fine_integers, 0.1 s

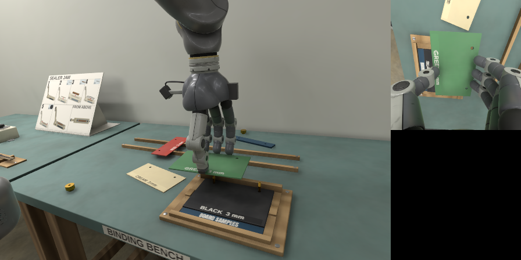R 373 -369 97, 1 0 -100, 99 -13 1, 67, tips 0 -46 176, 30 44 178, 0 44 178, -30 44 178. Base. Camera -67 -480 302, 90 29 -31, 28 -96 -8
37327,-36861,9651,23576,20686,42,6701,0,-4621,17594,3034,4402,17773,0,4410,17776,-3034,4420,17774,0,0,0

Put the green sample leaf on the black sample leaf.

33562,-39788,8772,23987,20351,26,5210,0,-3649,17485,3034,3957,17711,0,3967,17718,-3034,3994,17721,-1,-1,0
